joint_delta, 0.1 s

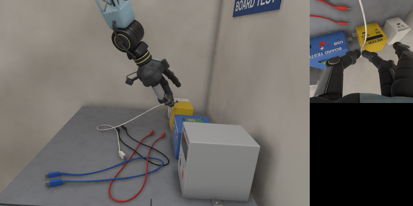R joints 11 58 10 92 52 -12 -110, 940 -79 140, 60 -11 -79, 57 75 33, 1, tips 0 -14 176, 30 94 176, 0 11 178, -30 95 176. Torso joints 677. Camera 413 -744 378, 55 79 -29, 83 -55 7

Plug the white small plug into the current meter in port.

R587522591494409501522499t500507497m500489495r500500500
